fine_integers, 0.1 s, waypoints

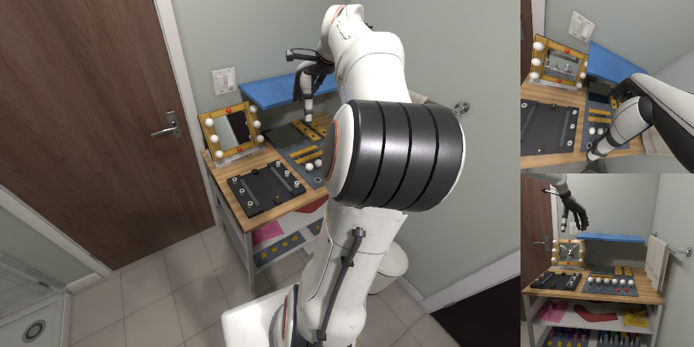R 624 -248 405, -1 0 -100, 97 -24 -1, 136, tips 21 -16 175, 30 149 177, 6 149 178, -18 150 173, -40 147 146. Base. Head -20 45. Camera 18 126 769, 67 -24 -71, -34 -94 0
62374,-24844,40467,-24670,-19372,41,13630,2125,-1554,17526,2992,14850,17696,563,14919,17793,-1779,14975,17268,-3989,14704,14585,0,0,0,-3425,7836

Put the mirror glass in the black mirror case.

62328,-24812,40494,-24599,-19501,69,13630,2120,-1548,17527,2995,14843,17699,561,14914,17796,-1782,14968,17270,-3990,14700,14588,4,-1866,318,-3407,7835
